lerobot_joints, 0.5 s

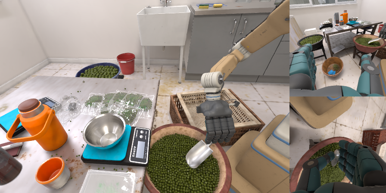R joints -21 36 121 -122 69 130, 306 -275 517, 24 46 -86, 49 70 52, 11, tips 0 -23 179, 43 14 183, 14 14 183, -14 14 183, -43 14 183. L joints 27 44 54 117 -79 -9, 625 355 680, 42 -86 -28, -91 -42 -8, 156, tips 0 97 180, 43 -93 183, 14 -93 183, -14 -93 183, -43 -93 183. Torso joints 304. Camera 788 -114 1096, -43 -66 -61, -81 58 -6
{"right_j1.pos": -21.5, "right_j2.pos": 35.5, "right_j3.pos": 120.6, "right_j4.pos": -121.5, "right_j5.pos": 69.0, "right_j6.pos": 129.7, "right_grip.pos": 7, "right_thumb_x.pos": 0.0, "right_thumb_y.pos": -22.6, "right_thumb_z.pos": 179.0, "right_index_x.pos": 42.7, "right_index_y.pos": 14.0, "right_index_z.pos": 183.3, "right_middle_x.pos": 14.2, "right_middle_y.pos": 14.0, "right_middle_z.pos": 183.3, "right_ring_x.pos": -14.2, "right_ring_y.pos": 14.0, "right_ring_z.pos": 183.3, "right_little_x.pos": -42.7, "right_little_y.pos": 13.9, "right_little_z.pos": 183.3, "left_j1.pos": 27.5, "left_j2.pos": 44.2, "left_j3.pos": 54.3, "left_j4.pos": 116.9, "left_j5.pos": -78.8, "left_j6.pos": -8.7, "left_grip.pos": 100, "left_thumb_x.pos": 0.0, "left_thumb_y.pos": 96.6, "left_thumb_z.pos": 180.2, "left_index_x.pos": 42.7, "left_index_y.pos": -93.4, "left_index_z.pos": 183.4, "left_middle_x.pos": 14.2, "left_middle_y.pos": -93.4, "left_middle_z.pos": 183.4, "left_ring_x.pos": -14.2, "left_ring_y.pos": -93.4, "left_ring_z.pos": 183.4, "left_little_x.pos": -42.7, "left_little_y.pos": -93.4, "left_little_z.pos": 183.4, "t1.pos": 303.6}

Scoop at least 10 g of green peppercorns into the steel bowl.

{"right_j1.pos": -16.0, "right_j2.pos": 31.6, "right_j3.pos": 113.8, "right_j4.pos": -123.9, "right_j5.pos": 67.8, "right_j6.pos": 127.0, "right_grip.pos": 0, "right_thumb_x.pos": 0.0, "right_thumb_y.pos": -0.5, "right_thumb_z.pos": 169.9, "right_index_x.pos": 42.7, "right_index_y.pos": 2.5, "right_index_z.pos": 179.0, "right_middle_x.pos": 14.2, "right_middle_y.pos": 1.8, "right_middle_z.pos": 178.0, "right_ring_x.pos": -14.2, "right_ring_y.pos": 0.2, "right_ring_z.pos": 176.5, "right_little_x.pos": -42.7, "right_little_y.pos": 2.5, "right_little_z.pos": 179.0, "left_j1.pos": 27.5, "left_j2.pos": 44.2, "left_j3.pos": 54.3, "left_j4.pos": 116.9, "left_j5.pos": -78.8, "left_j6.pos": -8.7, "left_grip.pos": 100, "left_thumb_x.pos": 0.0, "left_thumb_y.pos": 96.6, "left_thumb_z.pos": 180.2, "left_index_x.pos": 42.7, "left_index_y.pos": -93.4, "left_index_z.pos": 183.4, "left_middle_x.pos": 14.2, "left_middle_y.pos": -93.4, "left_middle_z.pos": 183.4, "left_ring_x.pos": -14.2, "left_ring_y.pos": -93.4, "left_ring_z.pos": 183.4, "left_little_x.pos": -42.7, "left_little_y.pos": -93.4, "left_little_z.pos": 183.4, "t1.pos": 303.6}
